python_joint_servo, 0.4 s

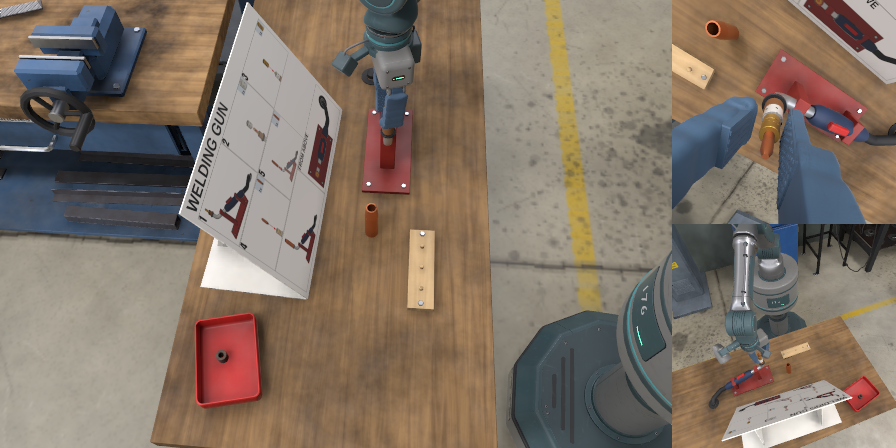R joints 16 37 75 0 68 142, 647 -179 206, -1 0 -100, 38 -93 -1, 23. Torso joints 138. Base. Camera 568 440 928, 14 -47 -87, -98 -19 -6
arm.servo_j([0.283, 0.654, 1.302, 0.003, 1.188, 2.473])
arm.gripper.move(0.023)
torso.move(0.138)
base.move(0.000, 0.000, 0.000)

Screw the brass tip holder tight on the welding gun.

arm.servo_j([0.267, 0.659, 1.292, -0.002, 1.188, 1.571])
